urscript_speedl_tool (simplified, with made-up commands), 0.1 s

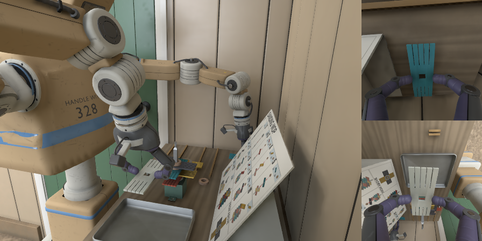R -74 273 472, 11 94 33, -95 0 31, 37, tips 0 -27 130, 0 27 130. L 261 426 868, 16 99 -4, 28 -1 96, 37, tips 0 29 130, 0 -25 131. Base. Camera 465, 0 29 96, 100 0 0

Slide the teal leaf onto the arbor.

right: speedl(in_tool([0.000, 0.000, 0.000, 0.00, 0.00, 0.00]), a=5)
right: rq_move(210)
right: set_thumb([0.000, 0.000, 0.000])
right: set_index([0.000, 0.000, 0.000])
left: speedl(in_tool([0.185, 0.034, -0.129, 0.00, 0.53, 0.05]), a=5)
left: rq_move(210)
left: set_thumb([0.000, 0.000, 0.000])
left: set_index([0.000, 0.000, 0.000])
set_base([0.000, 0.000, 0.00])
